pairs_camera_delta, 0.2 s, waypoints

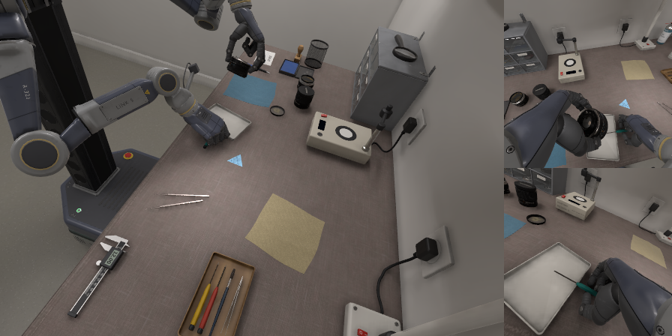R -121 -99 849, -6 42 91, 92 36 -11, 6, tips 17 32 106, 18 62 108, 6 43 74, -10 40 66, -21 39 60. L -34 -302 779, -43 84 32, -90 -39 -19, 55, tips 15 -13 124, 24 -82 125, 7 -83 125, -10 -43 55, -22 -42 51. Camera 596, 16 -64 -75

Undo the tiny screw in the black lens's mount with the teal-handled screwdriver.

R: position x=+0 y=+0 z=+0 grip=-3 thumb thumb_x=+0 thumb_y=+1 thumb_z=+0 index index_x=+0 index_y=-5 index_z=+0 middle middle_x=+0 middle_y=+0 middle_z=+0 ring ring_x=+0 ring_y=+0 ring_z=+0 little little_x=+1 little_y=+0 little_z=+0 | L: position x=+0 y=+0 z=+0 grip=-15 thumb thumb_x=+3 thumb_y=-42 thumb_z=-12 index index_x=-2 index_y=+21 index_z=-4 middle middle_x=+0 middle_y=+22 middle_z=-6 ring ring_x=+0 ring_y=+0 ring_z=+0 little little_x=+0 little_y=+0 little_z=+0
